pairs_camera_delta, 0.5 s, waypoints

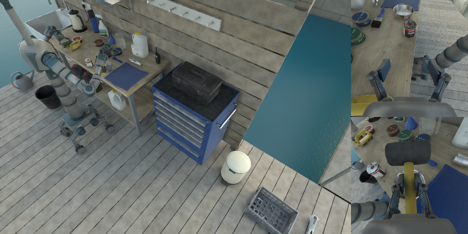R -694 -585 1956, -19 -29 94, 98 0 20, 23. L -1144 -769 2107, 69 70 19, -54 67 -52, 89. Base. Camera 2281, 0 -60 -80

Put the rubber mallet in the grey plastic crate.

R: position x=+28 y=+3 z=-2 rotation rx=+1.5 ry=+7.0 rz=-4.8 grip=-23 | L: position x=+0 y=+0 z=+0 rotation rx=+0.0 ry=+0.0 rz=+0.0
